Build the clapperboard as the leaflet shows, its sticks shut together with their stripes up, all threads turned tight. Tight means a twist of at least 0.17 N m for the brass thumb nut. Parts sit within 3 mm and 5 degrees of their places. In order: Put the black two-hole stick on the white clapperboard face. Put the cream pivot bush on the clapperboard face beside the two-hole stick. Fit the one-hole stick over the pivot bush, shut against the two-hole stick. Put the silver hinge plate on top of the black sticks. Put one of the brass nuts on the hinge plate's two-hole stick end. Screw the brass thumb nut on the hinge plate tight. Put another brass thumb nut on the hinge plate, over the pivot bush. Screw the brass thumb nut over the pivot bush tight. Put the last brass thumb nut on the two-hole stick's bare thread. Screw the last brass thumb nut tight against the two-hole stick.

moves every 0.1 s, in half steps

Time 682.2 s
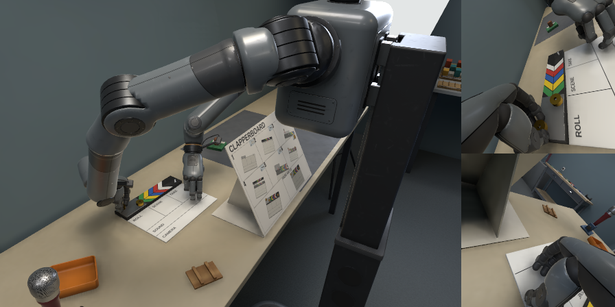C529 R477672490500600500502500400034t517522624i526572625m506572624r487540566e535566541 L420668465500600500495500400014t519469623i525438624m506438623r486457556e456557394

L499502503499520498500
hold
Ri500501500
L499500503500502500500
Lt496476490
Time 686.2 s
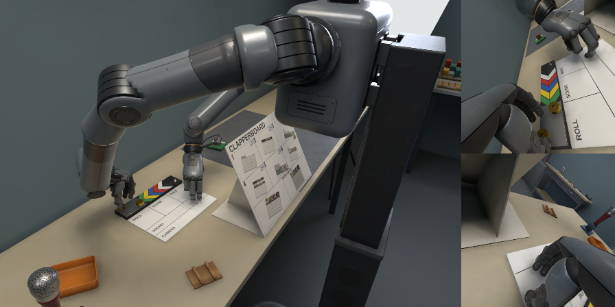C529 R477672490500600500502500400034t517521623i526572624m506572624r487540566e535566541 L423663467500600500487500401036t517480623i526427624m506427624r487460567e454552394

L521502515500438500500
Rt500500501 L521502515501436502500
L520502513498438501500
L520502513498438501500e525540461
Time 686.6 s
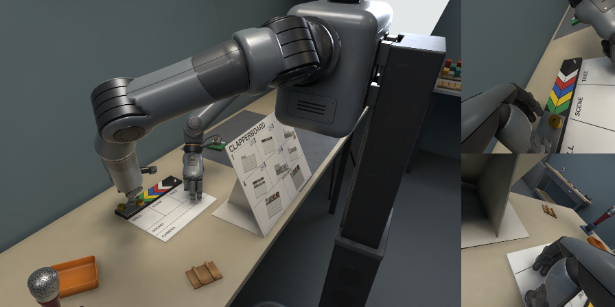C529 R477672490500600500502500400034t517521623i526572624m506572624r487540566e535567541 L428663470501600500534499406036t517480623i526427624m506427624r487460567e457556384

L518502514499438503500
Rt500500501i500501501 L517504513499442503500
L516506511498452501500
L511512510500466500500
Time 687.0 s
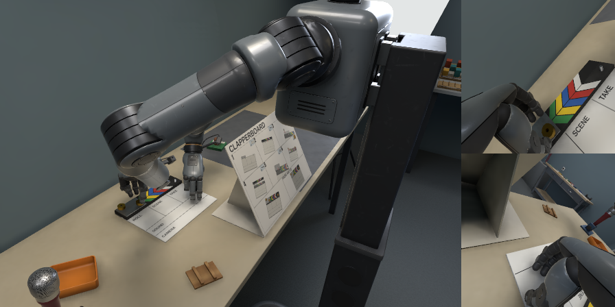C529 R477672490500600501502501400034t517522624i526571625m506572624r487540566e535566541 L432663472501600500570499428036t517480623i526427624m506427624r487460567e462566380

L506516506500480500500
L501518502
L500520500
L498516501
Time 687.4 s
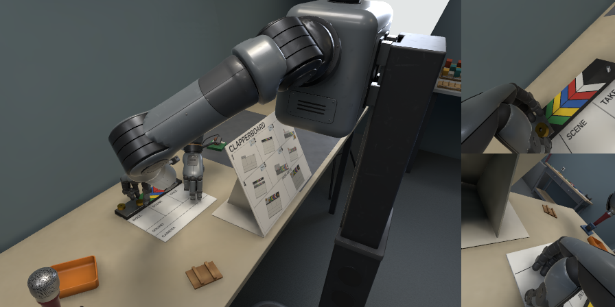C529 R477672490500600500502500400033t517522624i526571625m506572624r487540566e535566541 L433667472501600500576499435036t517480623i526427624m506427624r487460567e464570381

Ri500502500 L499510503
hold
Rt500500499i500502499
hold
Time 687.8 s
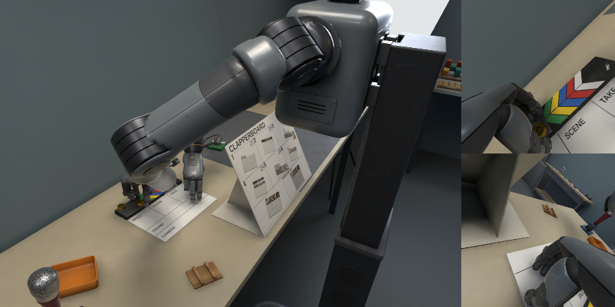C529 R477672490500600501502501400034t517522624i526572624m506572624r487540566e535566541 L433668473501600500576499435036t517480623i526427624m506427624r487460567e465571382

Rt500499499
hold
hold
Rt499500501i500501501 L497500499t500495500i500505500m500505500
Rm500500501 L496500498t500490500i499510500m500511500
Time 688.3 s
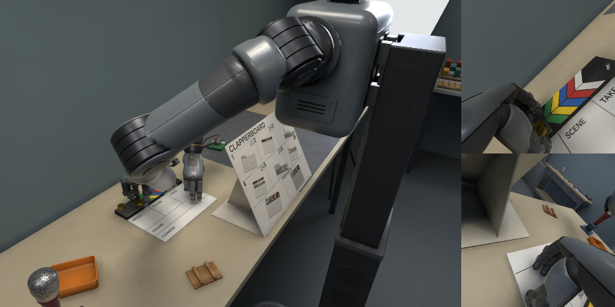C529 R477672490500600500502500400034t517522623i526572624m506572624r487540566e535567541 L433668472501600500576499434032t517478623i526429624m506429625r487460567e465570382

L498502497t500489500i499511500m500511500
L498502497t500496499i500502499m500502499
Lt501483495i500506498m500506497r500500498
Ri500501500 L497502499t503468486i499513494m500513492r500500497
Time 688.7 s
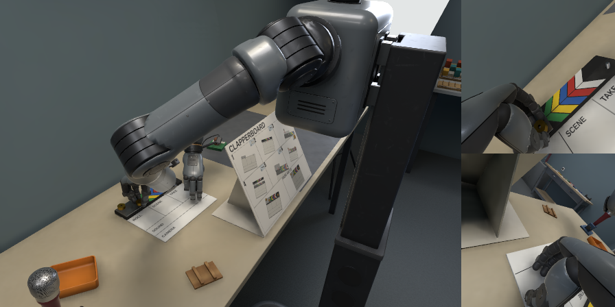C529 R477672490500600500502500400034t517522623i526572625m506572625r487540566e535566541 L433668472501600500576499434017t518470622i525437624m506436623r487460566e465570381

Rt500500501 Lt504463483i499517494m500516492
Lt504463481i499517493m500517491r500500497
L496500500500510500500t505462480i499518493m500518491r500500497
Ri500499500 L496500500500522500500r500500497
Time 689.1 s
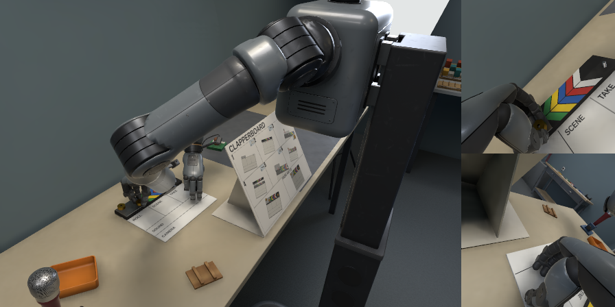C529 R477672490500600501502501400034t517522624i526573625m506572625r487540566e535566541 L433668472501600500572499431014t518468622i525437623m506437623r487460562e465570381

Rt500499500 L494500502500530500500t504465482m500517492r500500497e485478502
L494500502500534500500t503467484i499516494m500516493r500500497
Rm500501500 L496500500500536500500t501469485m500514494
L496500500500532500500t499470486i499515494m500512494r500499498
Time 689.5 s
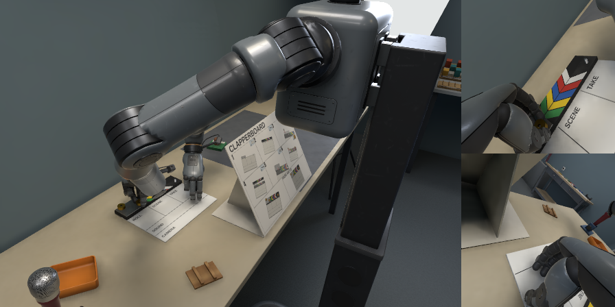C529 R477672490500600501502501400034t517522624i526572625m506572625r487540566e535566541 L433668472500600500554500416014t522468622i525436624m506439623r487460559e462566381

Rm500501500 L497500502500520500500t497472487i499515495m500510495r500499498
Lt496473488i499514495
Lt495474489m500509496r500499499
Lt495475489
Rt500497500i500503500m500503500 Lt496481493i499511497m500507497
Rt500496500m500504499 Lt498493498i500504499m500502499
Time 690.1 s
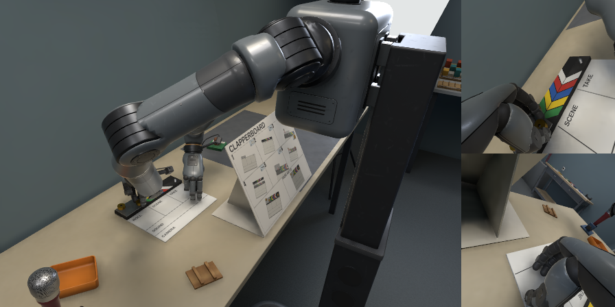C529 R477672490500600501502501400034t517522624i526572625m506573625r487540566e534566541 L433668472500600500549500413014t523468622i525436624m506439623r487458557e461565382

Ri500504500 Lt500501500i500499500m500499500r500501500
Rt500495500m500502500 Lt500501500i500499500
Rt500495500i500504500 Lt500501500i500498500m500498500
Rm500499501 Lt499501500i500498500m500497500
Rt500494501 Lt498506500i501494500m500493500r500500502
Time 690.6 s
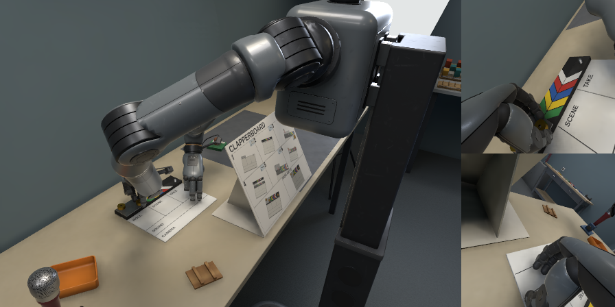C529 R477672490500600500502500400038t517520623i526574624m506576624r487540566e535567541 L433668472500600500549500413020t524471623i525434624m506436623r487459557e461565382

Ri500503501 Lt495510500i501493500m500491501r500501505
Lt493511500r500500507
Rt500495501i500500501 Lt495505501i500497501r500501506
Lt498501501m500498501r500500505
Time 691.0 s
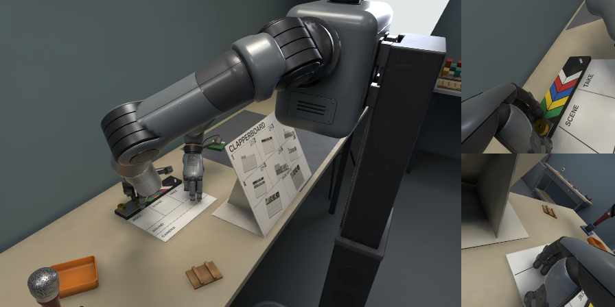C529 R477672490500600500502500400039t517519623i526576625m506574625r487540566e535567541 L432668472500600500549500413038t517481623i526427624m506428624r487460564e461565382

Ri500499500
Lt500499500
Rt500495501 L500500500
L498498501
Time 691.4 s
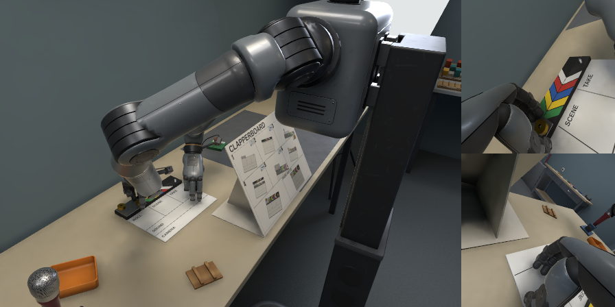C529 R477672490500600500502500400039t517519623i526575625m506574625r487540566e535567541 L433668472500600500549500413037t517480623i526426625m506427625r487460566e461565382

L498496501
L499492503
R503508505i500499500 L499486503
R503504505 L500482500
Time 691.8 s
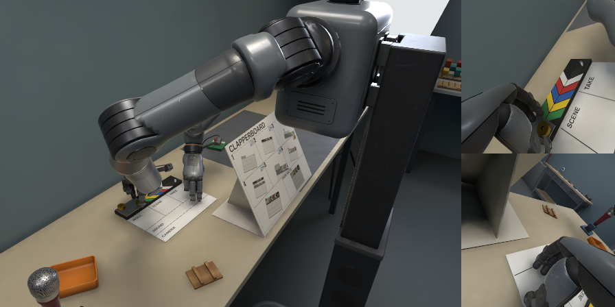C529 R477672490500600500502500400039t516519624i526575625m506574625r487540566e535566541 L432665472500600500549500413037t517480623i526426625m506427625r487460566e460563382

R502496506 L508480490
R502486506 L521480480
R502472503500502500500t500499500 L533486463
R503460508500504500500t500503500e502468522 L545492448
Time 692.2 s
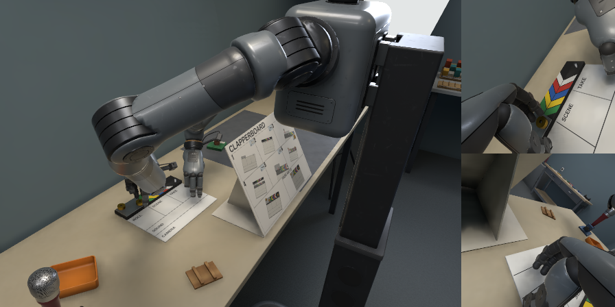C529 R478668491500600500501500400043t517515624i526575625m506574625r487540566e535564543 L438662466500600500549500413037t517480623i526426625m506427625r487460566e461560375

R505448518500506500500e511456533 L551494442
R505436530500508500500e521450541 L551498442
R508426540500512500500t500502499e530442547 L541510456
R508418547500514500500e537438548 L529520470
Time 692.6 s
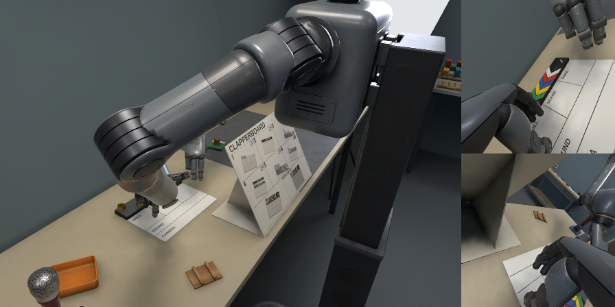C529 R479653498500600501494501400039t517519624i526575625m506574625r487540566e539553552 L447663455500600500549500413037t517480623i526426625m506427625r487460566e466560363

R507422545499514498500e540440541 L515528486
R506430539499512498500 L506534494
R505450527499510498500 L502530499
R502468518 L500524500
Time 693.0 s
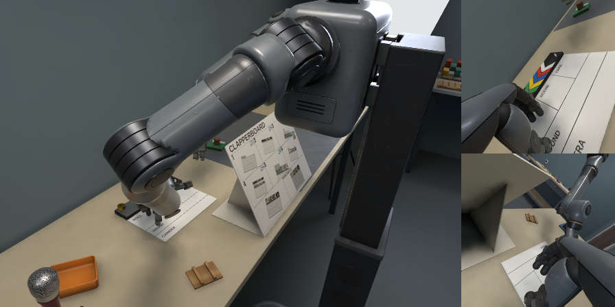C529 R480640506500600500485500401039t517519623i526574625m506574625r487540566e547543559 L448669454500600500549500413037t517480623i526426625m506427625r487460566e469564363

R501486509500502500500 L500520500
L499518498
L500516500
L500514500e500506507
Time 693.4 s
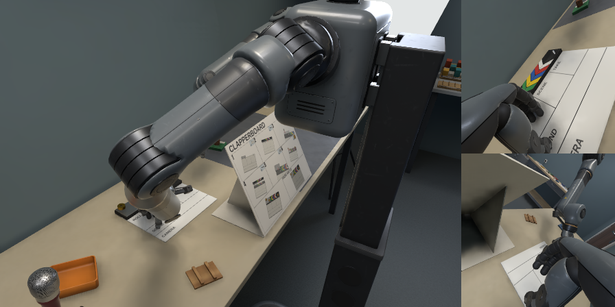C529 R480639506500600500485500401039t517519623i526574625m506574625r487540566e548541560 L448672454500600500549500413036t517480623i526428625m506427625r487460566e470568363

L502514499i500499500
Lm500499500
L502516496i500498500
hold
Li500497500
Li500497501
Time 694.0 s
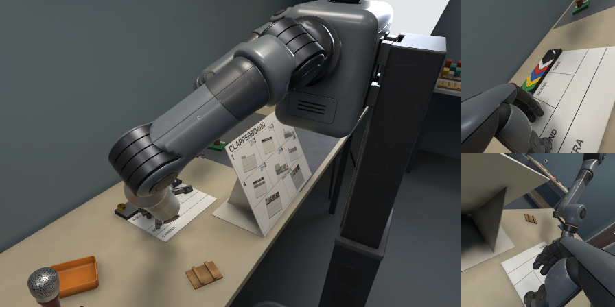C529 R481639506500600500485500401039t517519623i526574625m506574625r487540566e548542560 L448672454500600500549500413037t517480623i526427624m506427624r487460566e470567364

Lm500498501
Li500497501
Lt500499501
Li500496501
hold
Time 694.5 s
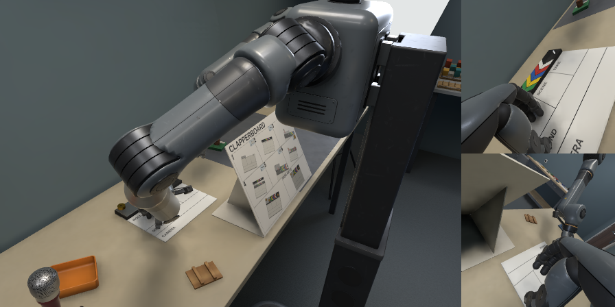C529 R481639506500600500485500401039t517519623i526574625m506574625r487540566e548542560 L448672454500600500549500413036t517480624i526427624m506426625r487460566e470567364

hold
hold
R495502503 Li500496501
R493506511503506501500 Lt500501500
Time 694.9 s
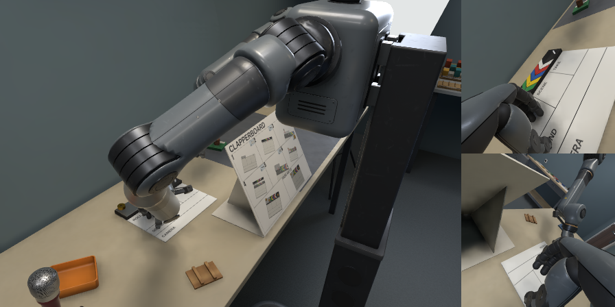C529 R480639506500600500484500401039t517519623i526574625m506574625r487540566e548542560 L448672454500600500549500413036t517479624i526427625m506426625r487460566e469567364

R490512530504514502500
R488518552508522505500e524508508 Li500495501
R485526573511530507500e535512511
R488530593514538510500e543512513 Lt499501500
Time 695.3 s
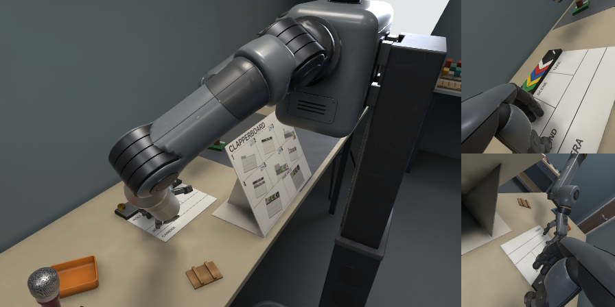C529 R478643519497600507466506406039t517519623i526574625m506574625r487540566e553543561 L448672454500600500549500413036t517480624i526427625m506426625r487460566e470567364

R491530610515544512500e552506515
R497528627515548516500e559504515 Li501494500
R508522637514548519500e572504514
R523516642514546522500
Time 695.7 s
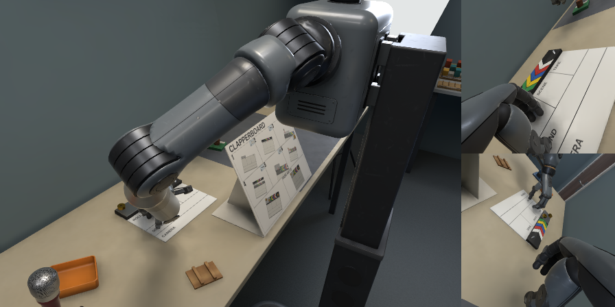C529 R479648547489597520435509425039t517519623i526574625m506574625r487540566e565544564 L448672454500600500549500413037t517480624i526426624m506426625r487460566e470567364

R536508640510544524500
R551500631509538525500e583492504
R566492617506530525500e584482502
R580486594501522521500e582478498
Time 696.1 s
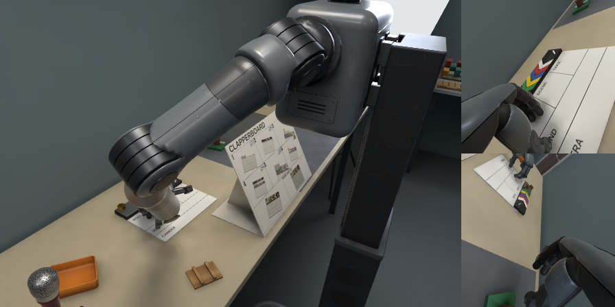C529 R491647573479593529417498445039t517519623i526574625m506574625r487540566e582542565 L448672454500600500549500413037t517480624i526426624m506426624r487460566e470567364

R592486572495514515500e580480492 Li500496501
R602486549492506510500e575474488
R614490523487498501500e564468488 Lt500501500
R616490508484494493500e555462486 L501516497e506510501
